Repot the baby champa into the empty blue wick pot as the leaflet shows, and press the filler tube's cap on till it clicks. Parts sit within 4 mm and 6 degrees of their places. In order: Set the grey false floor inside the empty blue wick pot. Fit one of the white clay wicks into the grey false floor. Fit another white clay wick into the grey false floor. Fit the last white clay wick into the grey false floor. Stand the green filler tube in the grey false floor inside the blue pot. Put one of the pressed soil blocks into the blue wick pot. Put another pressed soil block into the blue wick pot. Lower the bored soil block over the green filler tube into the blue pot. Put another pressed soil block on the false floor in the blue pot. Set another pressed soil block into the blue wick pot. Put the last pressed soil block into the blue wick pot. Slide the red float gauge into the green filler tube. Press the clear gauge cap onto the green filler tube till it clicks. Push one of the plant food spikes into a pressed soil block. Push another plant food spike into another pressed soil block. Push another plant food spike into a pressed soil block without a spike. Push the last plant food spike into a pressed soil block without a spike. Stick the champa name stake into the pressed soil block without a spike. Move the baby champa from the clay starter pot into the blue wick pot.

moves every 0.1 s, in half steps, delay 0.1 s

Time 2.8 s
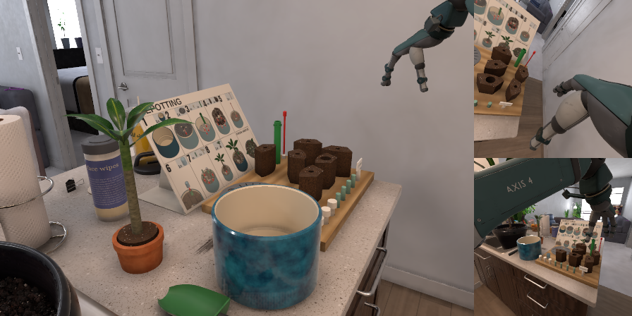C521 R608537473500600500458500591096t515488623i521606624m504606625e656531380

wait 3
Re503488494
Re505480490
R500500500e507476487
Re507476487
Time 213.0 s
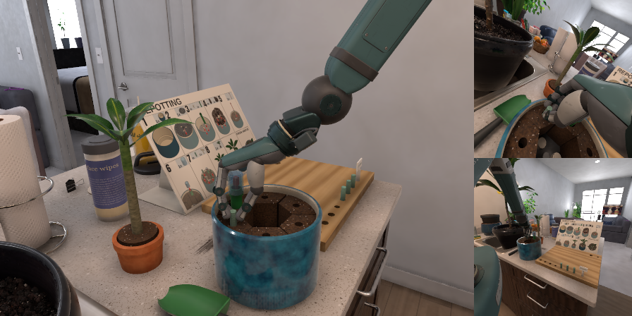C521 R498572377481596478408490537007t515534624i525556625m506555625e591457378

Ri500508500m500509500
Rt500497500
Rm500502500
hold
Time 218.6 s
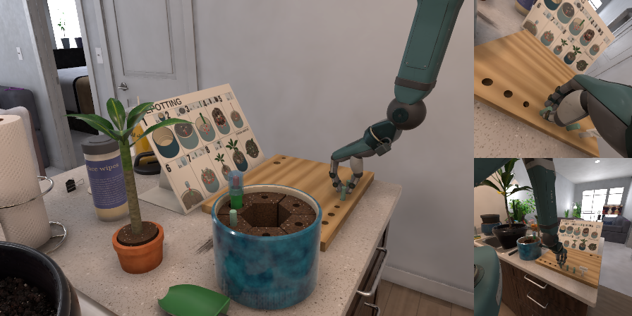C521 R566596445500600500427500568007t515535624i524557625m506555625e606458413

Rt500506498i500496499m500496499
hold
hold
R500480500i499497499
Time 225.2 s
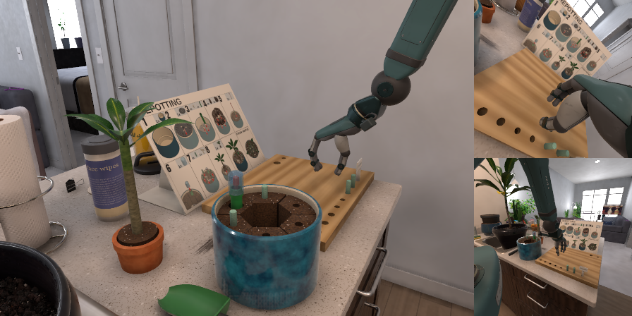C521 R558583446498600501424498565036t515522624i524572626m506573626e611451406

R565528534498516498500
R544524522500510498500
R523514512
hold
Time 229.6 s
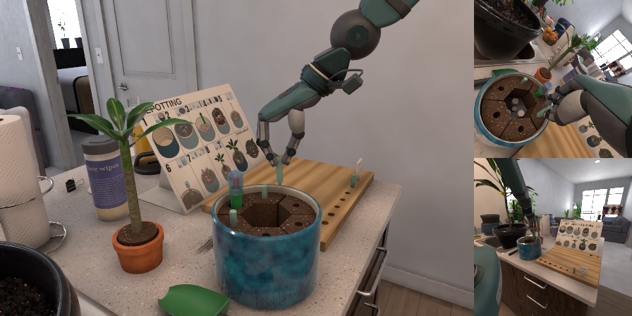C521 R518554392500600501401500516003t515537624i524557625m506553625e612443381

R471496398498480500500
R475518406500480500500i499496499m500499500
R483538421500484500500t501505499i499497499
R492546451498490502500t500503499i499498499
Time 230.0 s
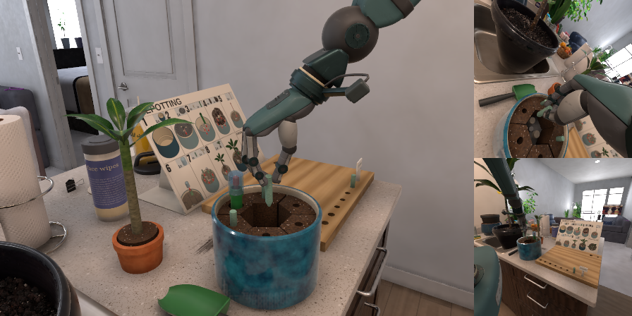C521 R512556372501600500400501501004t515537624i524557626m506554625e608445375

R496542478t500502499m500499500
R501526492t500501499i499498499m501500500
R502508498500500500500
Rt500503499
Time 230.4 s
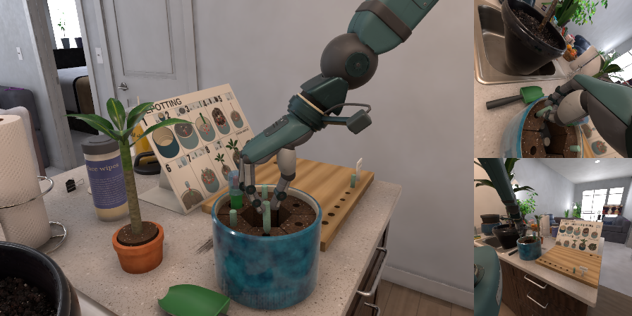C521 R511563368500600500400500498005t515536624i524557625m507554626e603448373

Rt501504499i500497499m500499499
Rt501506499i499496499m499498499
R500504502500498504500
R500512504503496506500
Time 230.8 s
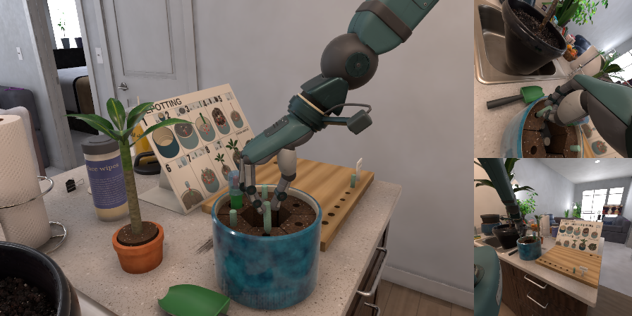C521 R511563368499600500400499498004t515537624i524557625m506554625e603448373

R500522502502498504500
R500530502t500504499i500497499m500499500
R500534502t500503499
R500532500
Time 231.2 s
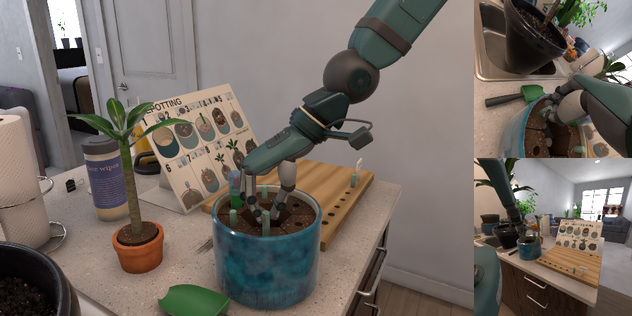C521 R511569368497600501400497497004t515537624i524557626m506554626e600450373

R500518500m500500499
Rt500502499i499498499
hold
Rt501504499i499497499m500499500
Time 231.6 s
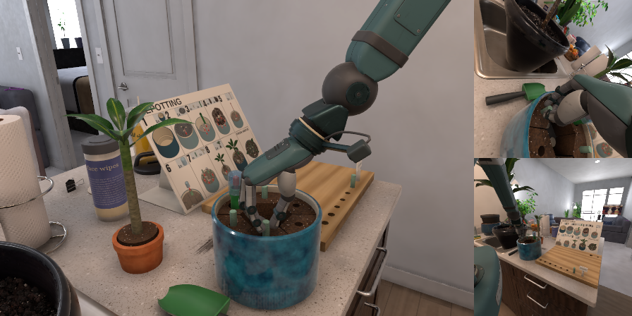C521 R511572368497600501400497497005t515536624i524557625m506554625e597452373

hold
Rt500501500i500499500
Rt500498500i500501500m500501500
Rt500496500i500503500m500504500
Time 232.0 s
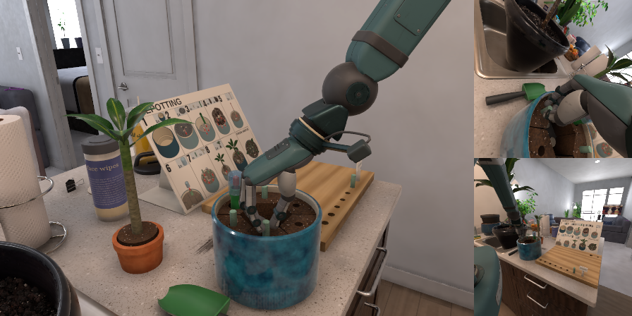C521 R511572368497600501400497497005t515536624i524557625m506554625e597452373

Rt500495500i500505500m500506500
Rt500493500i500508500m500510500
Rt500495500i500505500
hold
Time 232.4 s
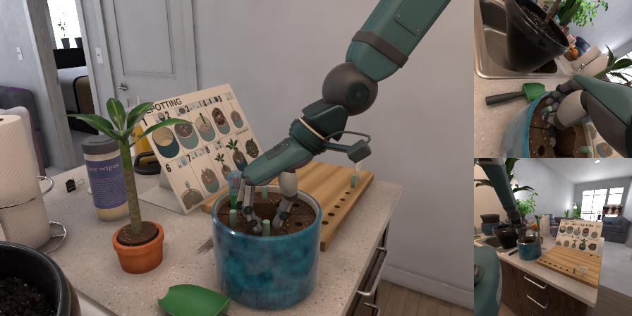C521 R511572368497600501400497497019t515530624i524564625m506562625e597452373

hold
hold
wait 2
R502480500t500493500i500507500m500507500
R502460504
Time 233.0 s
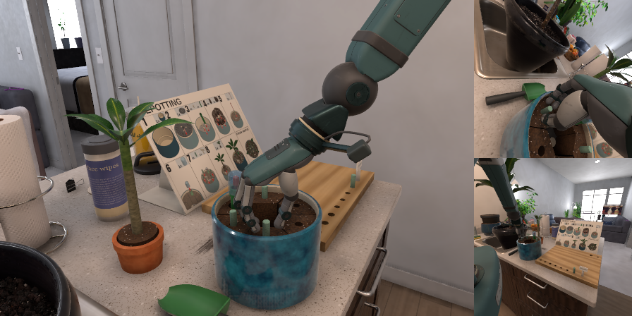C521 R511572368497600501400497497023t515528624i524565625m506566625e597452373

R504442526500506500500
R509438551500512500500
R517458577500516500500
R523484596500520500500
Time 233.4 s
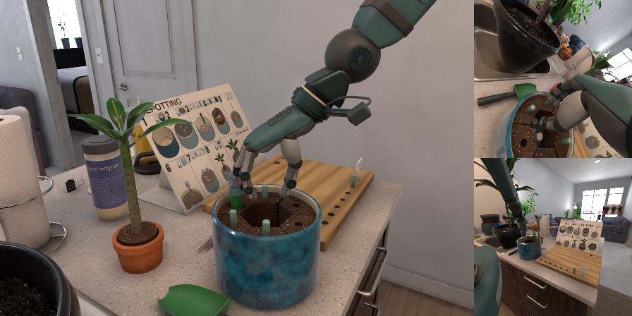C521 R512559376497600501400497503036t515521624i524572625m506572625e605447375

R525504602500522498500
R529516602500522498500
R537522601500522500500
R541524601500524500500
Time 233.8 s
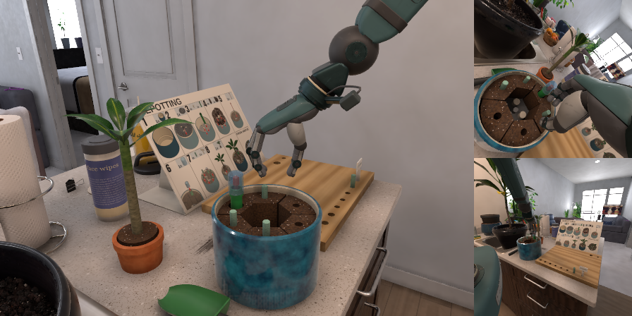C521 R519561397498600501402498519036t515521624i524572625m506572625e608445381

R545524598500524500500
R549524598500522498500
R555524595500522498500
R556524591500524500500
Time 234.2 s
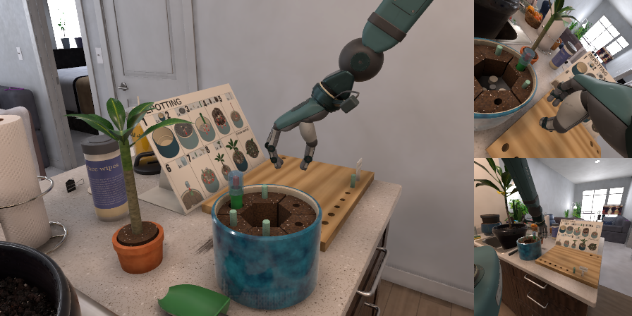C521 R529566417499600501407498536036t515521624i524572625m506572625e610446388

R562524589500524500500
R566524586500524498500
R570524582500524498500
R573524580502524500500
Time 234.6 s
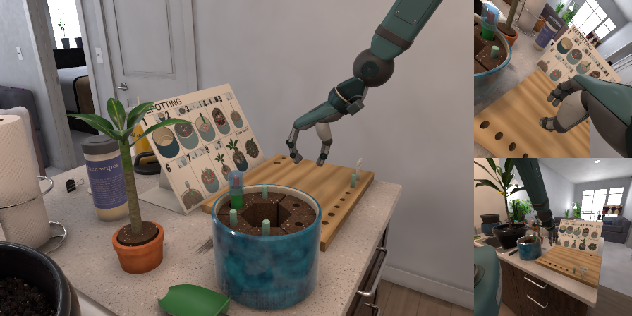C521 R542572435499600500415499553036t515521624i524572625m506572625e611447396

R577526575502524500500
R579526571500524498500
R583528569500524498500
R586530565500524498500
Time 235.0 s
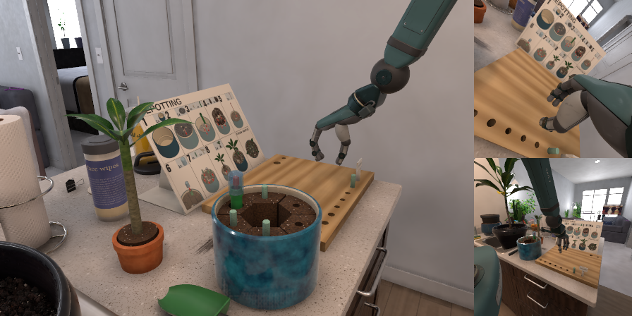C521 R559577450499600500426499568036t515521624i524572625m506572625e614448403

R585536557500524498500
R579540547500522500500
R557540533500516500500
R534536521500508500500
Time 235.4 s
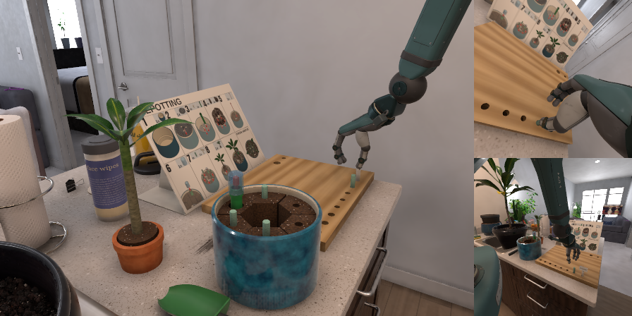C521 R575585461499600500439500579036t515521624i524572625m506572625e617451412

R517522511
hold
R502500500500500500500
hold
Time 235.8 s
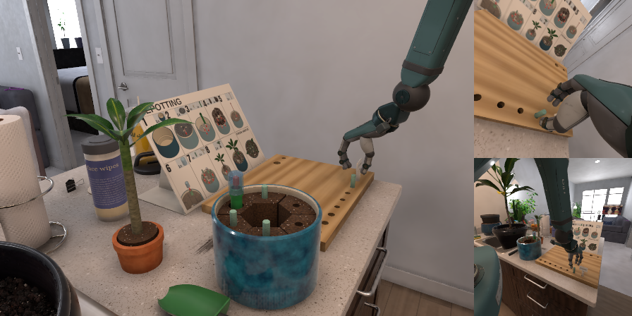C521 R578589462500600500441500581036t515521624i524572625m506572625e617454417

R500502500t500505500i500495500m500495500
R500512502
R500522502t500505500i500495500m500495500
R500528500t500504500i500495500m500495500
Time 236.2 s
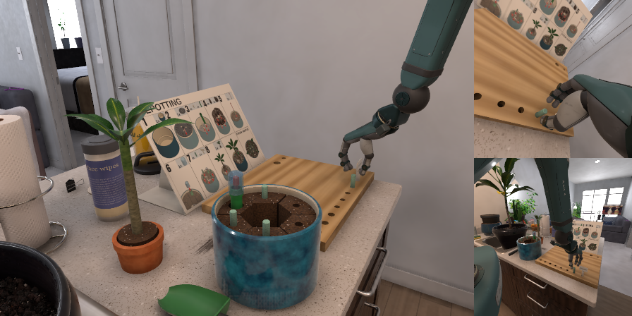C521 R578591463500600500441500581028t515525624i524568625m506568625e616455418

R500526500t500504500i500495500m500495500
R500516500t500504500i500495500m500495500
R500506500t500504500i500495500m500495500
Rt500504500i500494500m500495500
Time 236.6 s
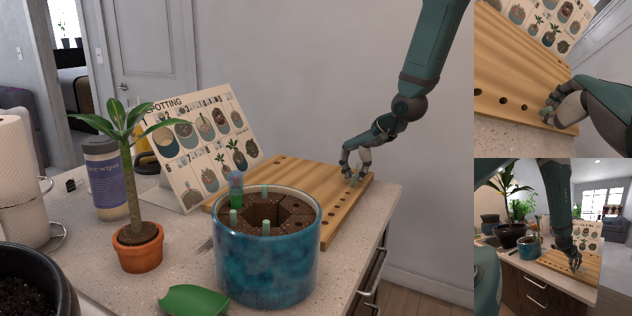C521 R578596463500600500441500581017t515530624i524562626m506562625e614458421

Rt500504500i500495500m500495500
Rt500504500
Rt500504500
Rt500502499i499498499m500499499
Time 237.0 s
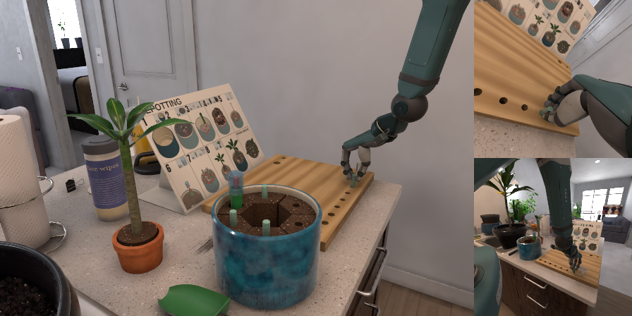C521 R578596463500600500441500581008t515534624i524556626m506557626e613459421

Rt500505498i499496498m500497498
Rt500508497i499495498m500495498
hold
hold
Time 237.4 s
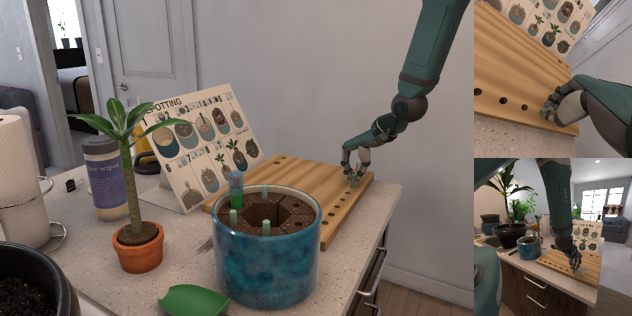C521 R578596463500600500441500581004t515536624i524555625m506555625e613459421

hold
hold
hold
R500482500
R498460498
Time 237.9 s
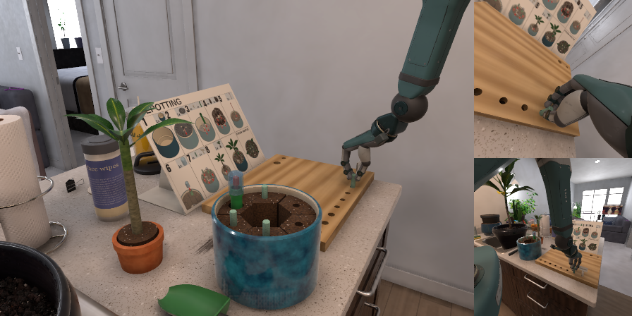C521 R578596463500600500441500581004t515536624i524555625m506555625e613459421

R489438491500496500500
R474426482500490500500
R453436464500484500500
R433456448500478500500
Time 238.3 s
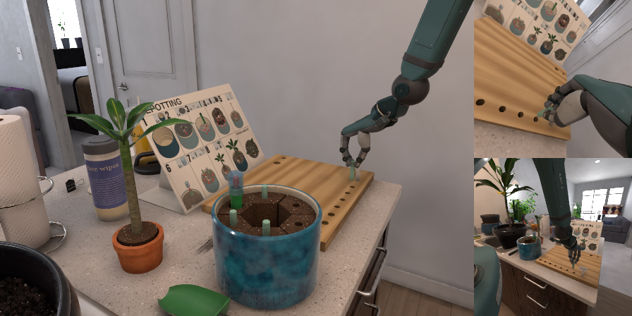C521 R576583461500600500438500579004t515536624i524555625m506555625e618450412

R424466439500476500500
R424470433498476500500
R427470428498476500500
R429468424500476502500
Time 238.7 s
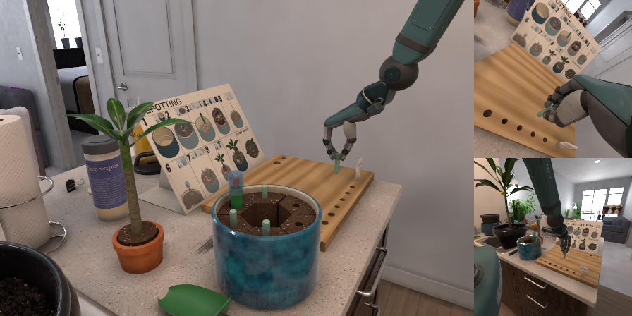C521 R561575449500600500426500567004t515536624i524555625m506555625e617446402

R433470420500476502500
R436470417498476500500
R442470415498476500500
R444470411500476500500
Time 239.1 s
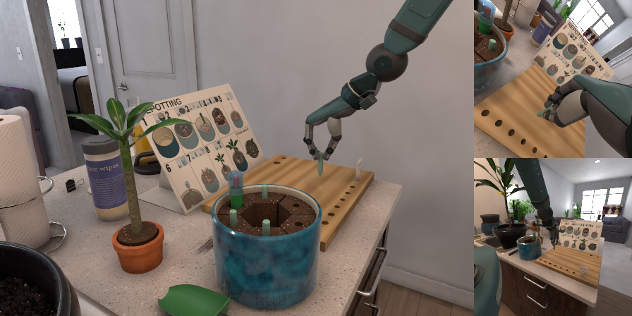C521 R546568433500600500415500552004t515536624i524555625m506555625e616444394

R450472408498476500500
R453472406498476500500
R457470405498476502500
R461472403498478502500
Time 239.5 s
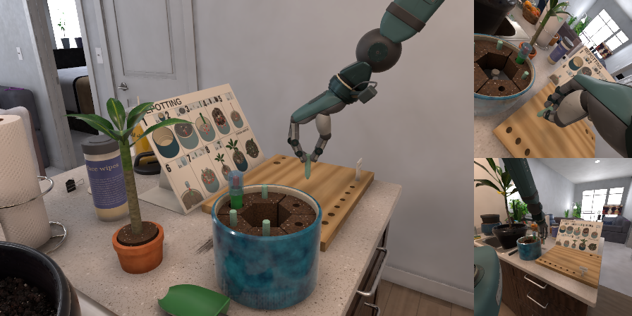C521 R535562414501600500407500536004t515536624i524555625m506555625e617442386

R467486405498478500500
R474500414500480500500
R483520443500488500500
R494534474
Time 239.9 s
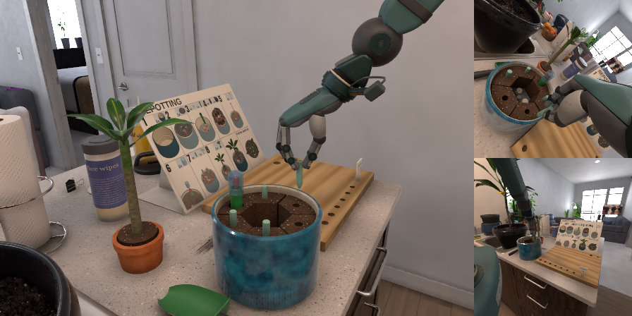C521 R528558395500600500402500520004t515536624i524555625m506555625e616442381

R499526492
R500508496500500502500
hold
R502500500500500500500
